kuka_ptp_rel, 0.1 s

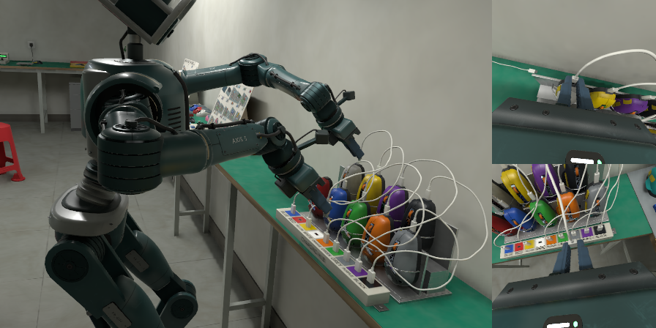R joints 105 84 -105 132 63 -53 43, 455 -289 974, 67 18 -72, 26 -97 0, 15. L joints 105 2 -104 74 63 -80 91, 619 -12 1019, 69 18 -71, 26 -97 0, 11. Torso joints 349. Base. Camera 189 -1127 1307, 11 95 -28, 99 -10 7

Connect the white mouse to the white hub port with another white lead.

R: GRIP(0.0)
L: PTP_REL {A1 -0.22, A2 -0.03, A3 -0.11, A4 0.09, A5 -0.21, A6 0.06, A7 0.23}
L: GRIP(0.0)
